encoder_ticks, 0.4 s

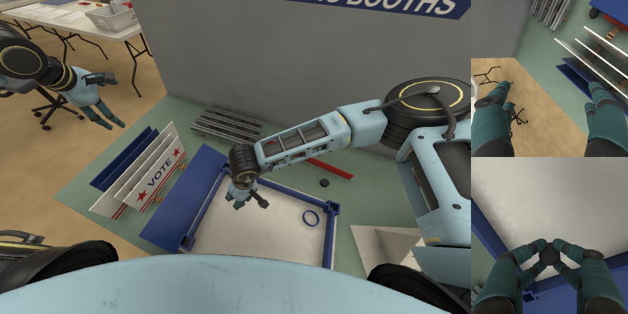R joints 97 14 -115 118 -95 66 145, 309 -2 84, 0 -1 -100, -73 68 0, 7, tips 19 -11 130, 19 12 130, -19 13 130, -19 -12 130. L joints -2 96 16 119 82 -75 48, 485 399 311, 51 8 -86, -82 -25 -52, 112, tips 19 66 131, 19 -66 131, -19 -66 131, -19 66 131. Torso joints 640. Base. Camera 124 7 608, 55 4 -83, 7 -100 0
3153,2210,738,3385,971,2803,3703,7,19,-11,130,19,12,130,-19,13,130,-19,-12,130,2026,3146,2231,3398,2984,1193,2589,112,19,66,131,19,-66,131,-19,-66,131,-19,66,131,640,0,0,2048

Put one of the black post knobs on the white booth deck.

3127,2199,715,3372,937,2782,3706,0,18,-4,127,19,-1,124,-19,1,125,-19,1,124,2027,3144,2231,3398,2984,1192,2588,112,19,66,131,19,-66,131,-19,-66,131,-19,66,131,640,0,0,2048
